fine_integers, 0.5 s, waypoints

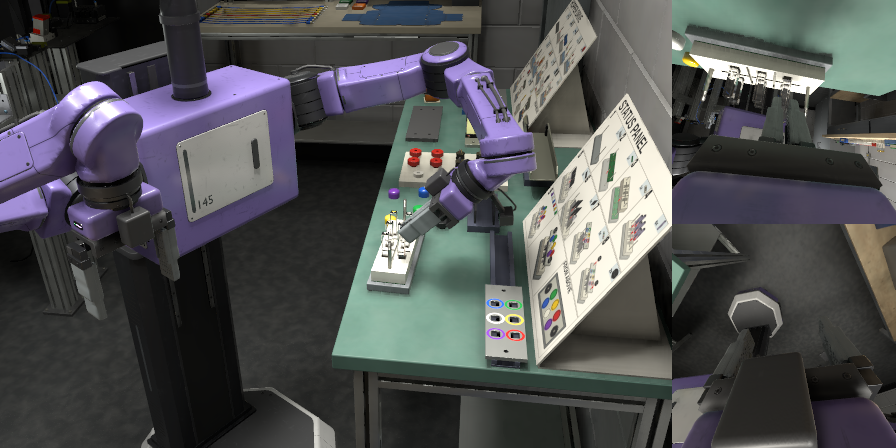R 361 -340 202, 0 0 -100, 0 -100 0, 94. L 427 131 91, -62 -34 -71, 48 -88 0, 10. Camera 1029 -677 672, -60 63 -49, 74 67 -4
36108,-33955,20191,-31405,-24,-14,9400,42676,13105,9143,26555,6714,-11041,1021

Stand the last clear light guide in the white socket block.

36112,-33960,20185,-31406,-19,-14,9400,42698,13093,8349,26632,6754,-10963,34
